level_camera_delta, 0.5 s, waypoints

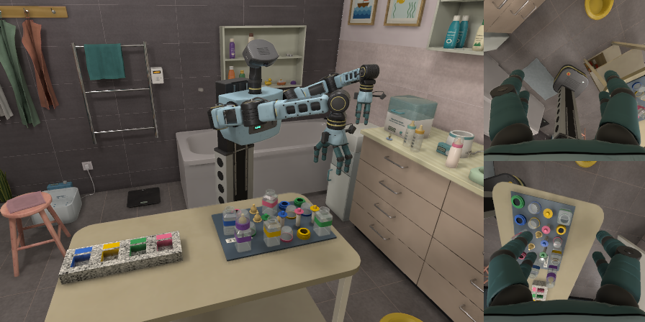R 308 455 952, 0 100 0, 49 0 -87, 92, tips 19 -54 131, 19 54 131, -19 54 131, -19 -54 131. L 583 438 1434, 0 100 0, -30 0 -95, 112, tips 19 66 131, 19 -66 131, -19 -66 131, -19 66 131. Base. Camera 757, 0 42 91, 100 0 0

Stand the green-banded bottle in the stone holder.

R499540500500500500459t500523500i500479500m500479500r500521500 L500500500500500500500 B500500500
